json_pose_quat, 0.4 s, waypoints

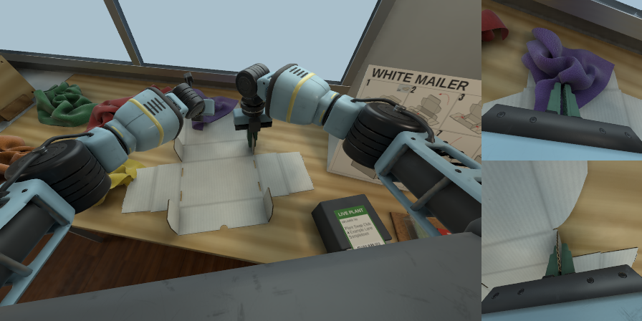R 601 -107 802, -15 0 -99, 0 -100 0, 2. L 775 47 811, 68 -13 -73, -19 -98 -1, 7. Base. Camera 191 -10 1282, 58 -8 -81, -14 -99 0
{"right": {"position": [0.601, -0.107, 0.802], "rotation": [0.002, 0.997, -0.001, -0.077], "gripper": 0.002}, "left": {"position": [0.775, 0.047, 0.811], "rotation": [0.032, 0.924, -0.091, 0.369], "gripper": 0.007}, "base": [0.000, 0.000, 0.000]}

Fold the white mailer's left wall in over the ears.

{"right": {"position": [0.603, -0.106, 0.801], "rotation": [-0.005, 0.997, 0.002, -0.077], "gripper": 0.000}, "left": {"position": [0.772, 0.045, 0.810], "rotation": [0.038, 0.927, -0.093, 0.360], "gripper": 0.005}}
